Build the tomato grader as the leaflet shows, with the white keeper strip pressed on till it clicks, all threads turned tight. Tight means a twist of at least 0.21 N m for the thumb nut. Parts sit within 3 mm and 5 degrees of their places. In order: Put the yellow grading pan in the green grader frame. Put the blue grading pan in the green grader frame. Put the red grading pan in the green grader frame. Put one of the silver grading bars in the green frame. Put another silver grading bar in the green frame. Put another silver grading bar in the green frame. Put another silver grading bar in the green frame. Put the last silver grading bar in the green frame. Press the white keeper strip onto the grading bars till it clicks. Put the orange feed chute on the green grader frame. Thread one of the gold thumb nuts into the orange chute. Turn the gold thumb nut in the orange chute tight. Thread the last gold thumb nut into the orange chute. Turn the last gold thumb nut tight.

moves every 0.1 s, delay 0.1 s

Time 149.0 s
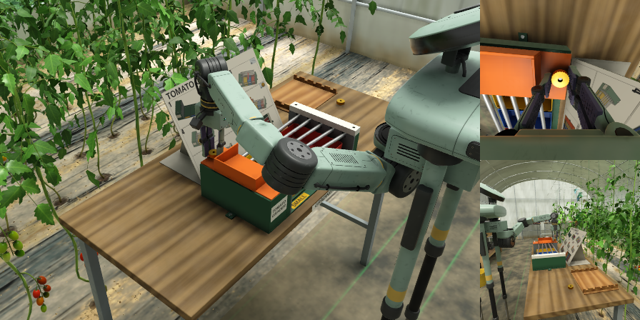C536 R481705536500600500426500567028e524662459

R499500500500560500500
R499500501500561500500e498504500
R499500501500562500500
R500500501500562500500e501498500
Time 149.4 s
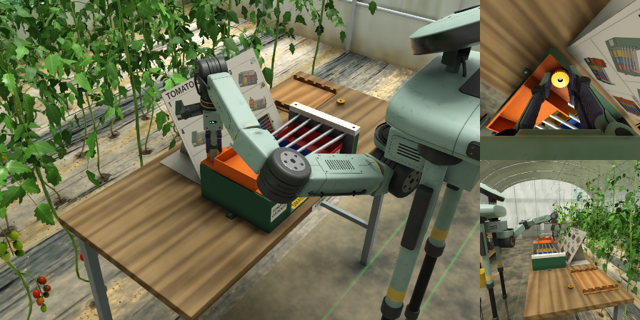C536 R481705536500600500505500600028e522667459

R500500501500562500500e501499500
R500500501500562500500e501498500
R500500501500560500500e500498501
R500500501500561500500
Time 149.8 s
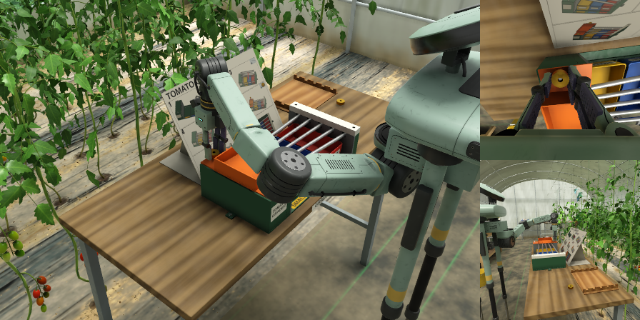C536 R481705536500600500581500558028e522667459

R500500501500561500500e500499500
R500500501500560500500e500499500
R500500501500561500500e499501501
R500500501500562500500e500499501
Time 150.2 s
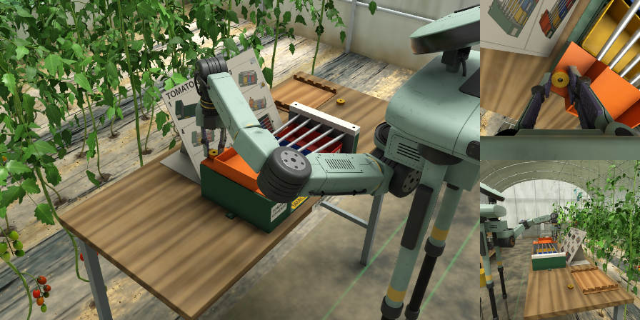C536 R481705536500600500597500475028e522667459

R501500500500561500500
R501500500500561500500e501497500
R500500500500562500500
R500500500500560500500e500500500
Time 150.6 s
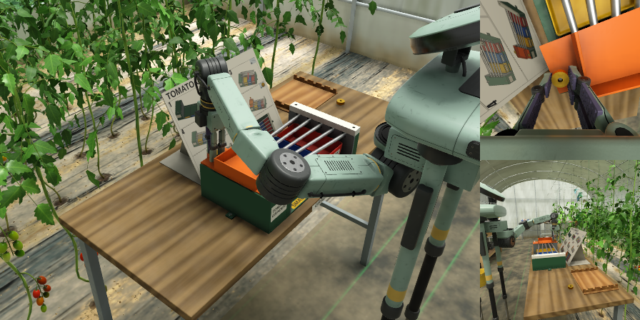C536 R481705536500600500540500408028e522667459

R500500500499561500500e501497501
R500500500499562500500
R500500500500556500510
R500500500500537500505
